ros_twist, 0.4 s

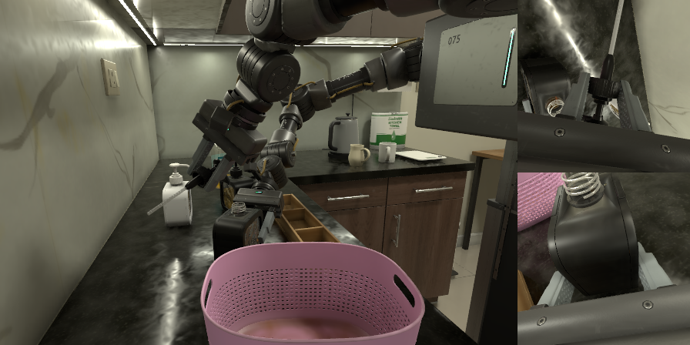R 618 5 48, 41 81 -43, 89 -45 -1, 64. L 693 87 203, 52 -26 -81, 66 -47 58, 33. Camera 651 586 331, -11 -96 -25, -99 12 -3

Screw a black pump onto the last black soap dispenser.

right_twist: {linear: {x: 0.000, y: 0.000, z: 0.000}, angular: {x: 0.00, y: 0.00, z: 0.00}}
right_gripper: {position: 0.054}
left_twist: {linear: {x: -0.082, y: -0.088, z: 0.126}, angular: {x: -1.22, y: 0.31, z: 1.13}}
left_gripper: {position: 0.000}
